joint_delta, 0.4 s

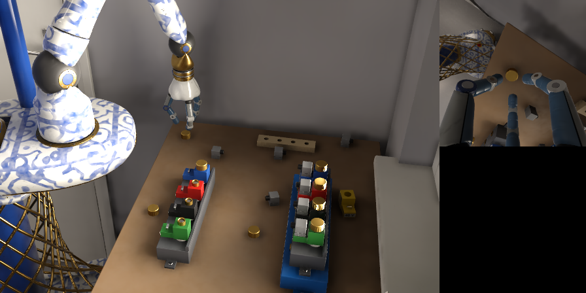R joints -35 31 -10 129 15 21 32, 374 160 878, 0 1 -100, 95 -32 0, 40, tips 0 -28 147, 24 14 146, -24 14 147. Torso joints 586. Base. Camera 301 -1218 1758, 10 81 -58, 99 -13 0

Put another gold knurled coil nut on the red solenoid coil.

R509541514493510469495499t500500500i499500500m500500500 B500500500
